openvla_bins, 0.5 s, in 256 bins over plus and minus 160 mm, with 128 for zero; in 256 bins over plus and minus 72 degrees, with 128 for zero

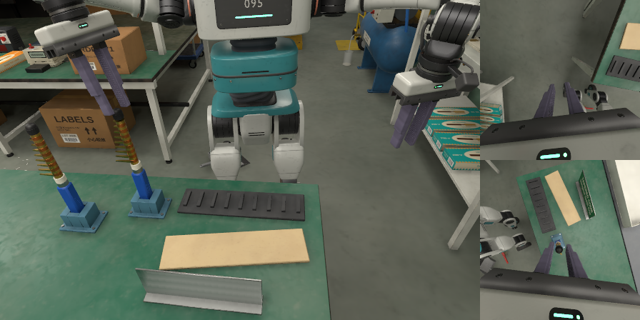R -256 -113 620, 26 83 49, -55 54 -64, 30. L 375 -46 693, 3 72 69, -97 18 -14, 26. Base. Camera 590, -6 -79 -62

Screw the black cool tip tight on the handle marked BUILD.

128 125 127 129 95 111 60 128 128 128 128 128 128 52 128 128 128
